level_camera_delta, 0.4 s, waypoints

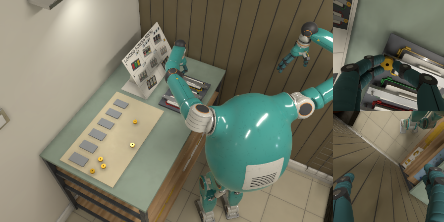R 665 1109 1167, 0 100 0, -97 0 -24, 126, tips 0 -75 146, 12 74 147, -12 74 147. L 84 1401 1403, 0 100 0, 99 0 -12, 14, tips 0 16 144, 12 -15 146, -12 -15 146. Base. Camera 2262, 0 79 62, 100 0 0

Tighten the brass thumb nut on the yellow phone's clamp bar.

R501500500 L500500498500607499486t500480490i500517493m500517493 B500500500
